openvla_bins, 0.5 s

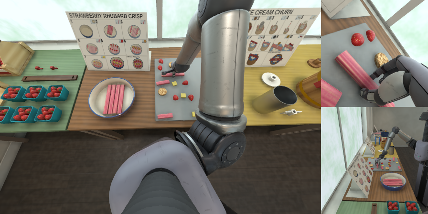R 80 -214 691, 0 39 92, -7 -92 39, 12, tips 13 21 105, 13 56 106, 5 37 62, -8 34 55. Base. Head -26 67. Camera 580, 0 -39 -92

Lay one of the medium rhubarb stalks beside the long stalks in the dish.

128 128 128 128 128 128 0 129 136 125 129 120 125 128 128 126 128 128 127 128 128 128 128 128
